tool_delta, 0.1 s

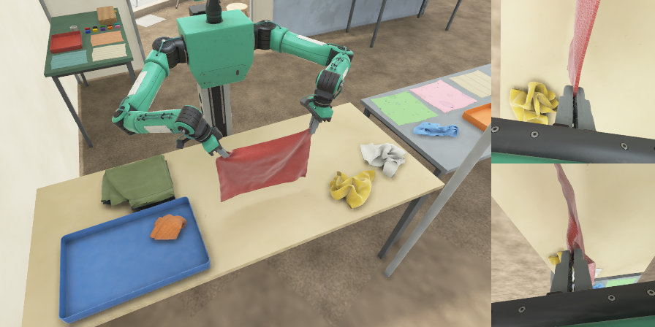R -94 759 794, 47 87 15, -35 2 94, 4. L 249 761 925, -16 98 -8, -35 2 94, 3. Base. Camera 1870, -1 72 70, 100 2 0

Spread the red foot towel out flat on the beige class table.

R522514534504500497496 L491514538506500502498 B500500500
